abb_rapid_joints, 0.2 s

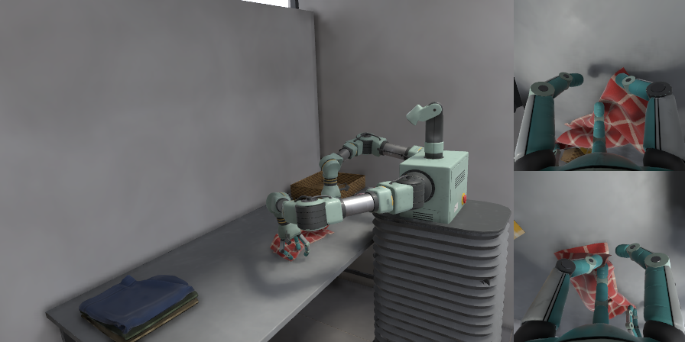R joints 103 9 -103 97 -106 93 115, 450 30 861, -1 0 -100, -55 84 0, 18, tips 0 -4 144, 31 18 146, -7 10 145. L joints 90 63 -98 100 -103 95 67, 440 328 806, -14 -27 -95, 46 84 -30, 55, tips 0 36 147, 31 -18 146, -31 -18 147. Torso joints 254. Base. Camera -368 1459 1492, 64 -73 -24, -76 -64 -8
T_ROB_R: MoveAbsJ [102.7,8.5,-103.0,97.1,-106.2,92.8,115.0], vmax, fine, tool0;
T_ROB_R: g_MoveTo 18.0;
T_ROB_R: Set_thumb [0.0,-3.6,143.9];
T_ROB_R: Set_index [30.8,17.8,146.1];
T_ROB_R: Set_middle [-6.6,9.9,144.9];
T_ROB_L: MoveAbsJ [90.1,63.3,-98.5,100.0,-102.6,95.0,66.7], vmax, fine, tool0;
T_ROB_L: g_MoveTo 55.0;
T_ROB_L: Set_thumb [0.0,35.6,146.6];
T_ROB_L: Set_index [30.6,-17.6,146.3];
T_ROB_L: Set_middle [-30.7,-18.1,146.6];
Set_torso [253.6];
Set_base [0.0,0.0,0.0];

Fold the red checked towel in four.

T_ROB_R: g_MoveTo 3.2;
T_ROB_R: Set_thumb [0.0,2.9,140.3];
T_ROB_R: Set_index [30.8,18.0,146.0];
T_ROB_R: Set_middle [1.9,-1.0,138.2];
T_ROB_L: MoveAbsJ [90.0,63.0,-98.8,100.5,-103.6,94.8,68.7], vmax, fine, tool0;
T_ROB_L: g_MoveTo 56.9;
T_ROB_L: Set_thumb [0.0,38.0,147.3];
T_ROB_L: Set_index [30.7,-17.6,146.2];
T_ROB_L: Set_middle [-31.1,-18.4,147.3];
Set_base [0.0,-0.1,0.0];
